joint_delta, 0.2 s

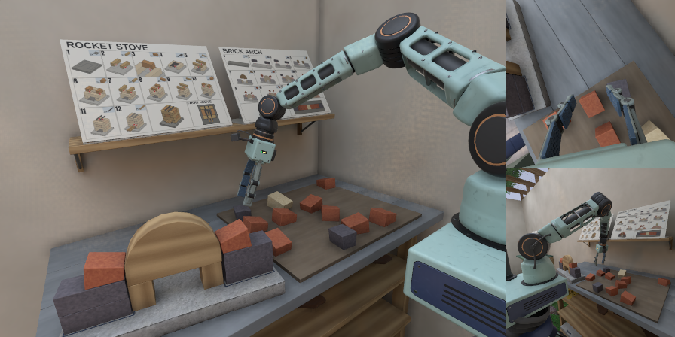R joints 31 57 56 89 -37 46 -43, 613 130 913, 12 33 -94, 95 -31 1, 71. Torso joints 366. Base. Camera -68 524 1222, 81 -51 -27, -54 -84 -5

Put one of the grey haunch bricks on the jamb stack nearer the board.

R510571503427504491439500 B500500500
